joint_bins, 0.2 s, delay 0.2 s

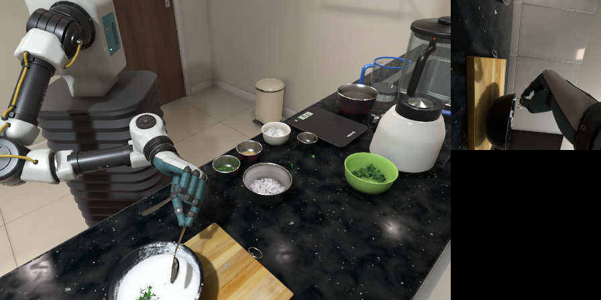R joints -19 53 118 -27 -74 28, 382 -545 118, 2 -87 -49, 97 -11 23, 0, tips 16 41 124, 17 52 125, 6 45 63, -10 43 55, -22 41 51. Torso joints 346. Camera 504 -908 544, -9 81 -58, 100 7 -5

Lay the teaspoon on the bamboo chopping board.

136 129 128 149 133 93 0 128 128 128 128 128 128 128 128 128 128 128 128 128 128 128 128
